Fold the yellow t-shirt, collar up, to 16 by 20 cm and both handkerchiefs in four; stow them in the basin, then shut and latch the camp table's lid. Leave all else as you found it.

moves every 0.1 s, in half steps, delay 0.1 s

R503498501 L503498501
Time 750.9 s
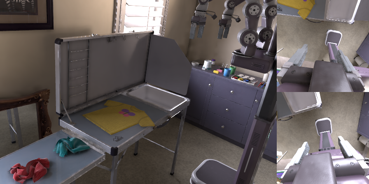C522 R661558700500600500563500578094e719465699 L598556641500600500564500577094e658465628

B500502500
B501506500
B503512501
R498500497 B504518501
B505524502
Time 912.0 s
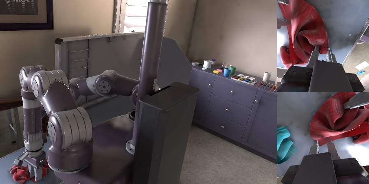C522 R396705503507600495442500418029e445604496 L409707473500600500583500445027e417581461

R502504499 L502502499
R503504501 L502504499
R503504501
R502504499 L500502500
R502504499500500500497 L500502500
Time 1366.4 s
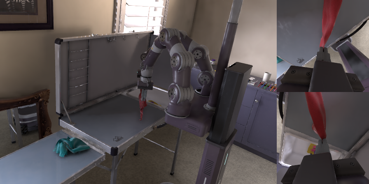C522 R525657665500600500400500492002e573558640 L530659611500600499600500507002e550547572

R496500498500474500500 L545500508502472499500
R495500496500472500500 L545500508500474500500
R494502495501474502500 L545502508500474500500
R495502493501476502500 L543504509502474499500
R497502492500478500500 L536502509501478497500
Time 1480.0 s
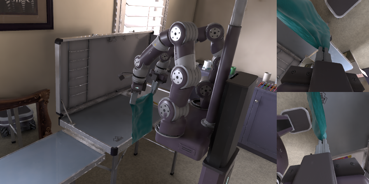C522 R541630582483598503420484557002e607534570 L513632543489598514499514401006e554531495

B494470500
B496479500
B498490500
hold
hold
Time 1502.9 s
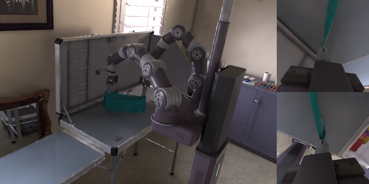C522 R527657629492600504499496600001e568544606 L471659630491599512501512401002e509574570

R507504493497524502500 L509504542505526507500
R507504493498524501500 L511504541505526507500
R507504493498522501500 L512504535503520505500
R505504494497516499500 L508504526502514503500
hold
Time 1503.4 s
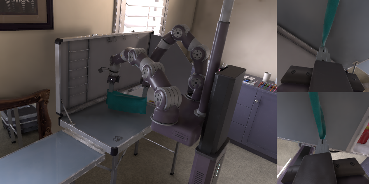C522 R528658627492600503521498598001e568545606 L473660641490598517479514403002e510580574

R501500497500502500500 L501498502
R501498497
L501498497501502502500
hold
L502498499500500500500
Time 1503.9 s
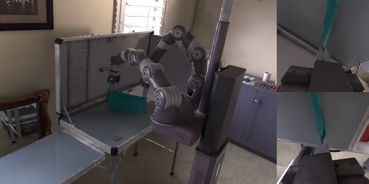C522 R528658627493600503523499597001e568545606 L473661642490598518476515404002e511580574

hold
hold
hold
hold
L501498494
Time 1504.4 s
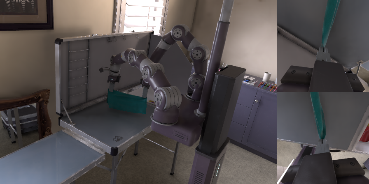C522 R528658627493600503523499597001e568545606 L473661642490598517477515404002e511581574

hold
hold
hold
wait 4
R500508493 L498506494
R498518487 L498516489
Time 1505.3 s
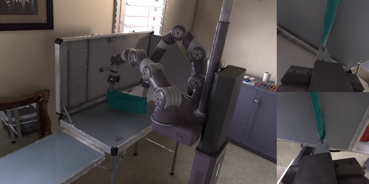C522 R528659627493600503523499597001e567545606 L473661641490598517477515404002e510580574

R495526479501500502500 L498524482
R493528473 L496526476499500498500
R493526468501502502500 L495526467
R493522466 L493520466497500499500
R493518461 L494518460
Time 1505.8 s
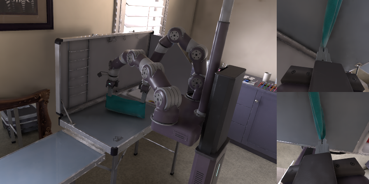C522 R526667620492600504523498597001e562549605 L471668635491598516477514404002e509580572

R493516458498500501500 L493516458
R493518458 L493518458497500499500
R493520461 L493520461494500499500
R492522464497500499500 L492522464494500499500
R492524464 L492524464496500498500
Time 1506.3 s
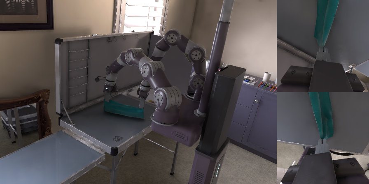C522 R524672610493600503523499597001e556553600 L469674625491599513477511403002e506578569

R493524466497500499500 L495526465496500498500
R495524465 L495526465496500498500
R495526465 L493524466496500498500
R493526466499500498500 L495524465496500498500
R493526466 L495526465494500499500
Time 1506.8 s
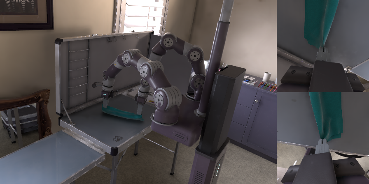C522 R522680601494600502523499597001e550558596 L467681615494599510477508403002e503580567

R493526466 L493526466494500499500
R495524465497500499500 L493526466496500498500
R493524466 L496526466496500498500
R493524466 L495524465496500498500
R495524465 L493522466495500496500
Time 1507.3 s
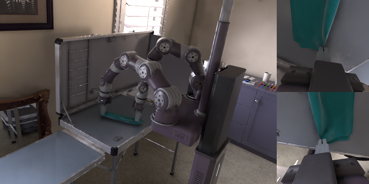C522 R519687591495600501523500597001e545565590 L465689606496600505477504403002e499583565

R495524465499500498500 L493522466494500495500
R493522466 L493522466494500495500
R495518472499500498500 L497518471495500496500
R498512480 L497512478496500498500
R501506487 L501506487
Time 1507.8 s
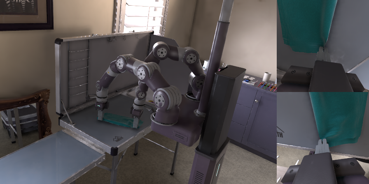C522 R518693583497600501523500597001e541570584 L463695598500600501477501403002e496586563

hold
hold
hold
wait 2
L501498502
hold
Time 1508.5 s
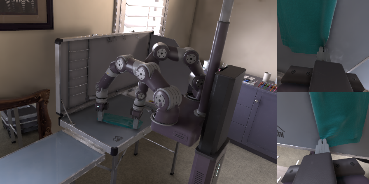C522 R518693583496600500523501597001e541570584 L463695598500600500477500403002e496587563

hold
L503498501
hold
R502498499500500500519 L502498499500500500519
L502498499
hold
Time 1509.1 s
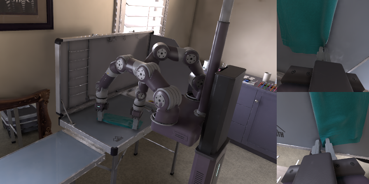C522 R518693583496600500523501597020e541570584 L463695598500600500477500403002e496587563

hold
hold
hold
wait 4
R501480497 L501478497
R499460496500498500504 L499458496500500500504
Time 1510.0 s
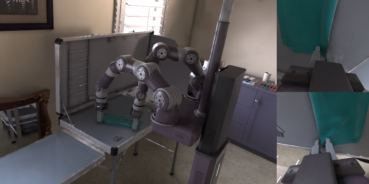C522 R518693583497600500523500597020e542569584 L463695598500600500477500403021e496585562

R501454497500492500500 L502452492500494500500
R499458503500484500500 L500456490500486500504
R501466512501476497500 L502464489500478500500
R498472521501470497505 L505470487498472501500
R497476531502468499500 L509474484497470499500
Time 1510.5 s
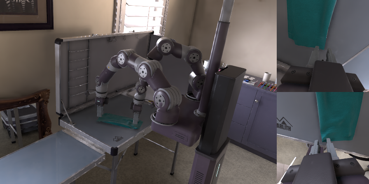C522 R517682584497600500509500600029e546561586 L463684596500600501490501401027e498576559

R500478539502468499500 L512478482499468498505
R499482544501468497500 L514480481500468500500
R497484546501468497504 L515482483500470500500
R494486548502468499500 L516484481500470500500
R492488549502470499500 L518488480497470499504
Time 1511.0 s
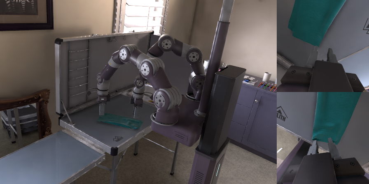C522 R516677595499600499478500598033e548558594 L466678591500600501519501402032e500570556

R493490546502468499500 L519490482497470499500
R491492543502468499504 L520490484500470500500
R489496537502468499500 L520492484500472500500
R487498533502468499503 L519496485500470500505
R485498527500468500500 L518498488499468498500
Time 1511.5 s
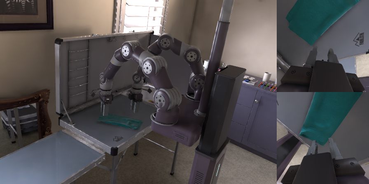C522 R513675607500600500450500587040e548559600 L470676586499600500546501411041e502565554

R484498523501470502503 L519500489499468498503
R486500522501470502500 L520500491500468500500
R484502523500470500503 L520500491500468500503
R483504521500470500500 L520500491500468500500
R483504521501470502503 L522502492500468500500
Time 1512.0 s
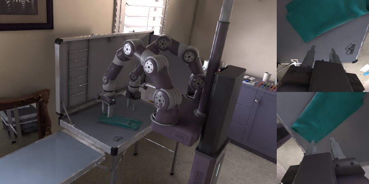C522 R508676614500600499427501569046e546562604 L475677584500600500571500429047e504563553

R482506520501468502500 L524504493500468500500
R484506519500468500500 L524504496500468500505
R484508519501470502500 L525506497497468499500
R482510520501470502505 L525508497499468498503
R481512518500470500500 L528510498500468500500
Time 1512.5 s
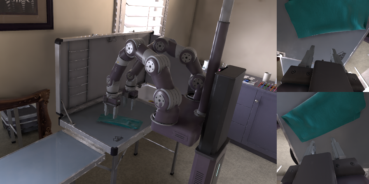C522 R503678619500600500410500544054e543566607 L481678582500600500589500454055e507562554

R481514515500470500500 L526512499500470500500
R485512513501476502500 L522510500500476500500
R490508510501482502500 L516508499500482500500
R493504505 L512502499500490500500
R498500501500498500503 L506500498500496500500
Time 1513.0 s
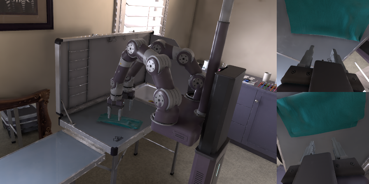C522 R499681623500600500403500523054e540571609 L486681582500600500597500476055e509563555

R502498499 L502498499
hold
R502498499501500502500
hold
hold
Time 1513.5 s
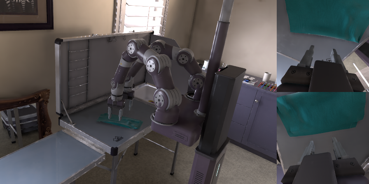C522 R498681623500600500403500522057e540571609 L487681582500600500597500477055e509563555

R502502496500500500495 L506502513503502501500
R504504492500500500489 L511506526506502498494
R506510491 L515510536511502498500
R506514491500500500494 L517514539512502496496
R504520492 L515520533512504496500
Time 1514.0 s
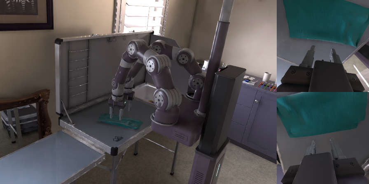C522 R499683622500600500403500522040e540572609 L489683588501600505597500476045e509566558

R503524493500502500497 L511524526513504498500
R504528495 L506528515511502498500
R503530498 L505530507508500497500
R502528499 L501528502
R502524499 L502522499503500501497
